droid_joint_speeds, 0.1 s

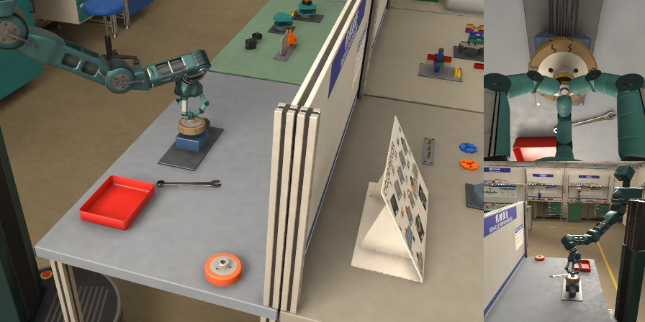R joints -23 50 49 39 -108 77, 547 270 129, 5 3 -100, 70 -71 2, 13, tips 0 -15 135, 13 8 136, -12 7 136. Torso joints 762. Base. Camera 715 -1416 1059, 1 83 -55, 100 0 2

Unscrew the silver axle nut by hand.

[-0.09, 0.79, -1.71, -0.67, -0.01, -1.77, 1.00, 0.000, -0.017, 0.001, 0.012, 0.005, 0.006, -0.018, 0.019, 0.017, 0.000, 0.000, 0.000, 0.00]
